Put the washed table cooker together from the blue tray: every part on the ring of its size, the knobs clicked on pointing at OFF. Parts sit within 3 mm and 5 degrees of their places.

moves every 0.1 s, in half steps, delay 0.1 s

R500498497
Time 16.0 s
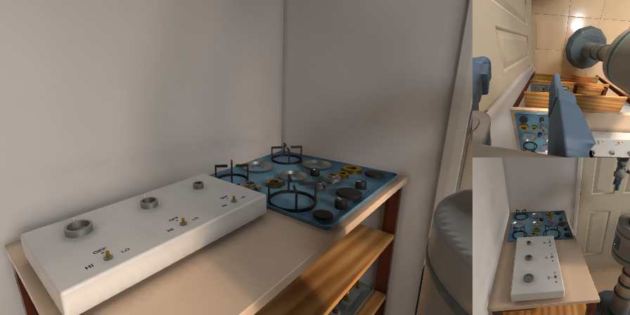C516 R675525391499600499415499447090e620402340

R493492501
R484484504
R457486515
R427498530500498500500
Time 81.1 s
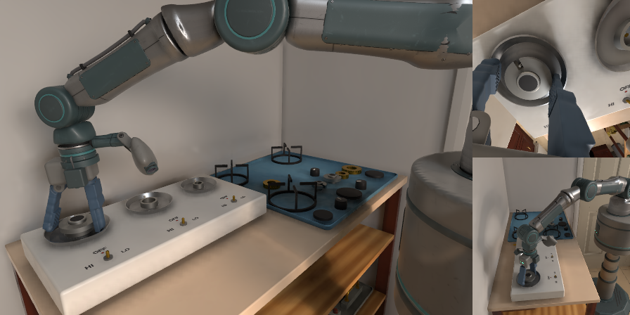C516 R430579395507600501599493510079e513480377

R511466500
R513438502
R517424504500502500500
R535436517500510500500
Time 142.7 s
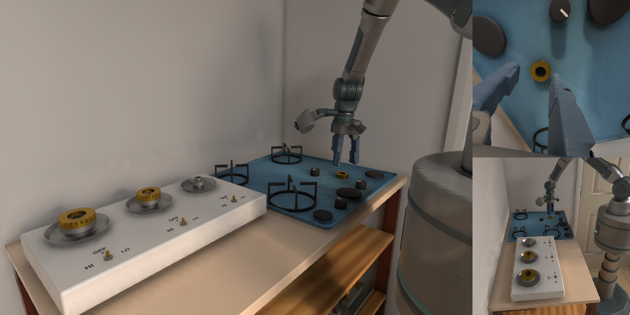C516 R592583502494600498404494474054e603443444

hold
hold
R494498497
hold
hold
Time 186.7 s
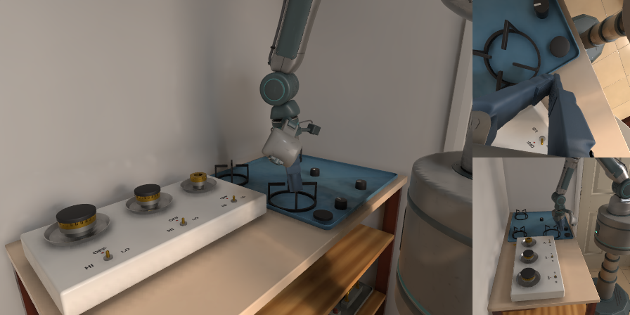C516 R546575430518598498490500400000e561424408

R545522502502524496500
R527522500500514497500
R510514499
R504504499
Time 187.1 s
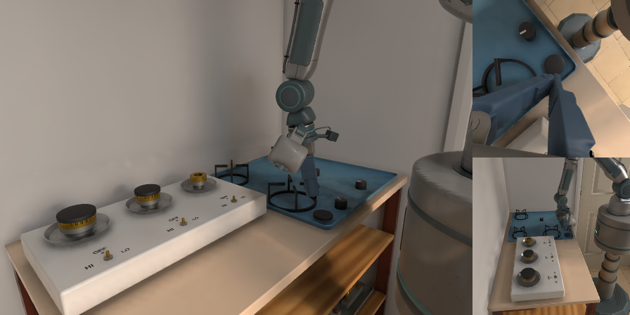C516 R554580431520598495474500403000e562426412

hold
hold
hold
hold
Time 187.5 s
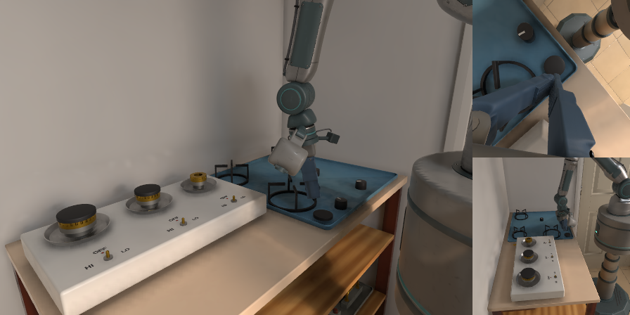C516 R554580431520598495474500403000e562426412

hold
hold
R501498499
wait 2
R510504496
R524512494
R543522490
R551530488
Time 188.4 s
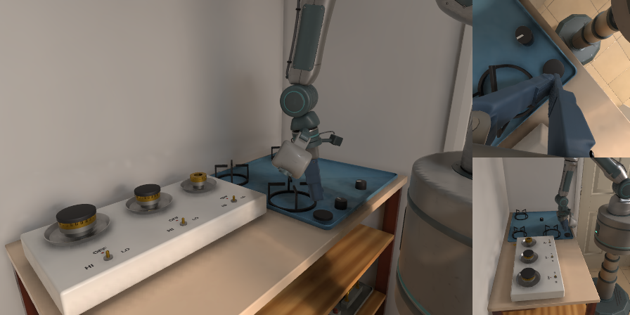C516 R558583430520598495475500403000e562428414

R541536489
R520536495
R507526499
R503516500
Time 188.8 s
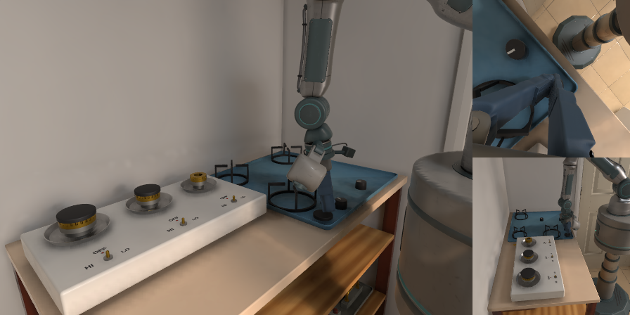C516 R564590429520598495474500403000e561433419

R500508506
R498508513
R495508521
R495506521
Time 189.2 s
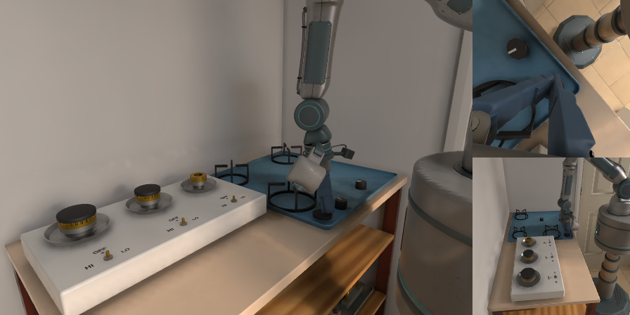C516 R563590430520598495475500403000e562433420

R498496513
R501480501
R502450496
R500426492500502500540
